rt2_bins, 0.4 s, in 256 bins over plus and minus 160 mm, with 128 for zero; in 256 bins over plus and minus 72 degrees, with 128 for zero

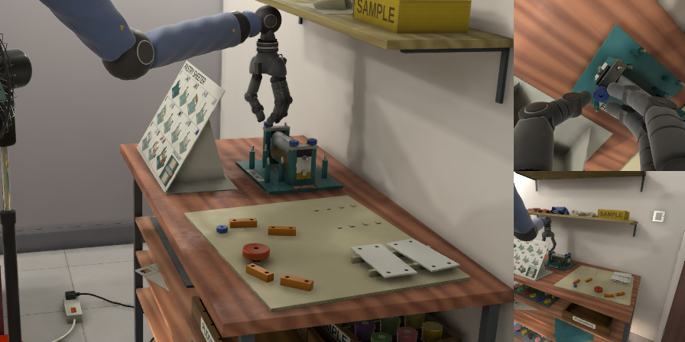R 948 -425 911, -1 -5 -100, -12 -99 6, 22, tips 0 -23 176, 15 21 178, -15 21 178. Base. Camera -1007 -1558 1464, 82 49 -30, 52 -85 4

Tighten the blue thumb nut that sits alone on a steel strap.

0 126 127 128 128 128 210 215 128 127 129 128 129 128 128 129 128 128 128 128
